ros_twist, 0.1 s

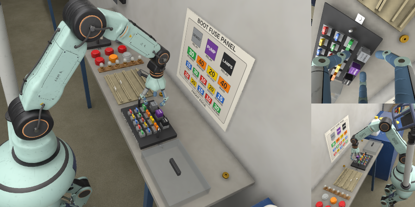R 483 64 969, 1 0 -100, 100 -1 1, 65, tips 0 -41 146, 35 20 147, -35 20 146. Base. Camera 61 -675 1753, 37 63 -69, 89 -44 7

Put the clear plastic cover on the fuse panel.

twist: {linear: {x: -0.032, y: -0.121, z: 0.080}, angular: {x: 0.00, y: 0.00, z: 0.00}}
gripper: {position: 0.068}
thumb: {thumb_x: 0.000, thumb_y: 0.000, thumb_z: 0.000}
index: {index_x: 0.000, index_y: 0.000, index_z: 0.000}
middle: {middle_x: 0.000, middle_y: 0.000, middle_z: 0.000}
cmd_vel: {linear: {x: 0.000, y: 0.000}, angular: {z: 0.00}}
